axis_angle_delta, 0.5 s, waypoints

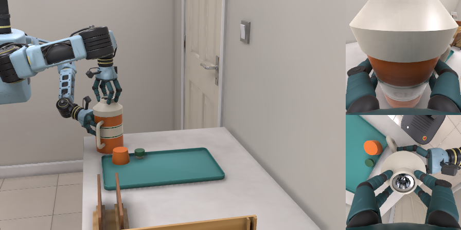R 408 -44 214, 1 1 -100, -47 88 0, 41, tips 19 -28 131, 19 29 131, -19 29 131, -19 -28 131. L 402 -37 97, 63 -75 -21, -77 -64 0, 105, tips 18 61 131, 19 -61 131, -19 -60 132, -19 60 131. Base. Camera 72 -1599 663, 35 88 -31, 93 -37 0

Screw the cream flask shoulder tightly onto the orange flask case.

right position: 0.0 0.0 -0.1; rotation: 0.00 0.01 -1.00 39.0; gripper: 2.6; thumb: 0.0 2.4 -0.9; index: 0.0 -3.5 -1.5; middle: 0.0 -3.4 -1.5; ring: 0.0 3.4 -1.4
left position: 0.0 -0.1 0.0; rotation: -0.69 -0.72 0.04 0.3; gripper: 9.0; thumb: 0.0 -3.1 0.3; index: 0.1 4.8 0.0; middle: 0.1 5.0 -0.1; ring: 0.1 -4.8 0.0
base: 0.0 0.1 0.0
